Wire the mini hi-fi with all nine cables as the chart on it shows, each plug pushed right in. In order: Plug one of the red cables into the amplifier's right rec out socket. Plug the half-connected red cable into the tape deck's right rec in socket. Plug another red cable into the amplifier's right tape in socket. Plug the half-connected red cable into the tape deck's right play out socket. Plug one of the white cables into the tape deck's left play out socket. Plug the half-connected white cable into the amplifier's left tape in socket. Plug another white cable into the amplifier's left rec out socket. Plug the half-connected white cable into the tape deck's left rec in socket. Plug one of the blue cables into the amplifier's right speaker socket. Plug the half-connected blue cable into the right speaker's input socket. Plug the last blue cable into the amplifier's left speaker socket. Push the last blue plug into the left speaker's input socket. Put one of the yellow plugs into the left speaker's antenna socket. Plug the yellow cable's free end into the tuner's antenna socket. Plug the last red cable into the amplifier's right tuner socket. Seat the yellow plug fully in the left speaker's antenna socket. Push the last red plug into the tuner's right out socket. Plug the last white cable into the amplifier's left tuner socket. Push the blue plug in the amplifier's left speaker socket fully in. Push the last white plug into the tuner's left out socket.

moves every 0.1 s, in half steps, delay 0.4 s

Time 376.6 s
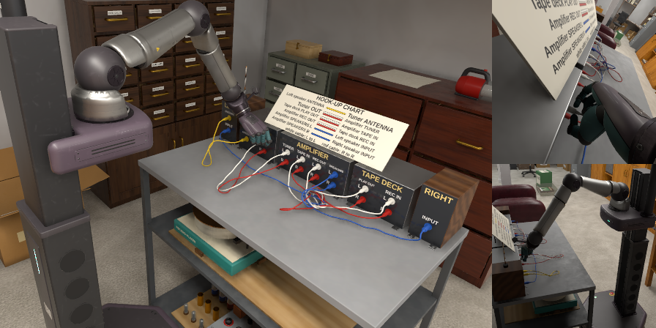C528 R528656598519596519569500428006t515532606i518563608m507544566r490542557l478542551e469540558

hold
Rt500494500i499506499
R497492494t500490501i499510499l501500502
R493486490501500499500
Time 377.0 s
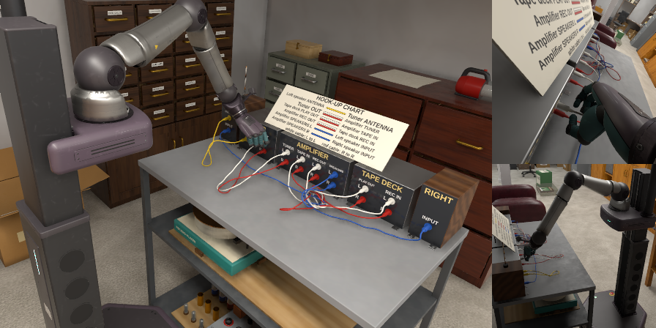C528 R527656596520596520569500428007t517531606i518563608m507543573r490540564l478540556e467537558

R481470479t499495500
R464456465504500496500
R438446440506500494500t500500499e446418490
R418442418508500491500e423408490
